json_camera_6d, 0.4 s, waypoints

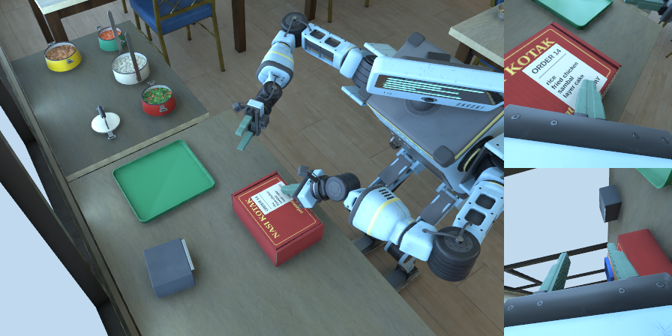R -34 -87 1363, -44 74 -51, 4 59 81, 60. L 102 65 1333, -67 7 74, 52 -67 53, 0. Base. Camera 1175, -2 -63 -78
{"right": {"position": [-0.034, -0.087, 1.363], "rotation": [-0.899, -0.331, 0.285, 0.041, 0.586, 0.809], "gripper": 0.060}, "left": {"position": [0.102, 0.065, 1.333], "rotation": [-0.535, -0.740, -0.408, 0.519, -0.669, 0.532], "gripper": 0.000}, "base": [0.000, 0.000, 0.000]}

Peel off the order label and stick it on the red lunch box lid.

{"right": {"position": [-0.034, -0.088, 1.363], "rotation": [-0.899, -0.332, 0.284, 0.040, 0.586, 0.810], "gripper": 0.060}, "left": {"position": [0.109, 0.064, 1.337], "rotation": [-0.541, -0.738, -0.403, 0.519, -0.670, 0.530], "gripper": 0.000}, "base": [0.000, 0.000, 0.001]}
